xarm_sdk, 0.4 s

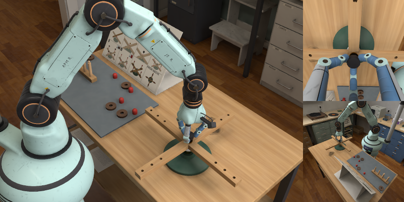R 295 -370 116, 0 1 -100, -72 70 0, 28, tips 0 -22 146, 19 11 146, -19 11 146. Base. Camera -504 -771 1039, 62 44 -65, 57 -82 -1
arm.set_servo_cartesian([295.1, -370.0, 116.2, 179.8, 0.5, -134.2])
arm.set_gripper_position(165)
arm.move_thumb(0.0, -21.6, 146.3)
arm.move_index(18.8, 11.3, 146.2)
arm.move_middle(-19.0, 10.7, 146.3)
base.move(0.0, 0.0, 0.0)

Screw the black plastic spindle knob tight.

arm.set_servo_cartesian([295.1, -370.0, 116.3, 179.8, 0.5, -130.4])
arm.set_gripper_position(178)
arm.move_thumb(0.0, -23.9, 146.4)
arm.move_index(20.6, 12.1, 146.4)
arm.move_middle(-20.8, 11.4, 146.4)
